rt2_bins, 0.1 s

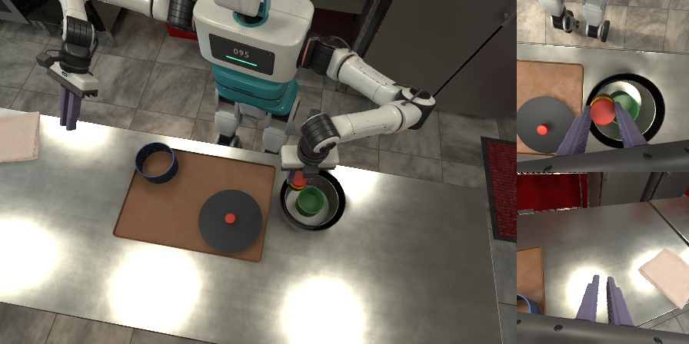R 515 -387 1148, 64 -18 -75, -26 -96 0, 14. L 432 281 1124, 0 0 -100, -38 93 0, 43. Camera 744 246 1883, -36 -10 -93, -34 94 3

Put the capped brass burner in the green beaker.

0 128 128 128 128 128 128 226 131 137 127 127 128 154 189
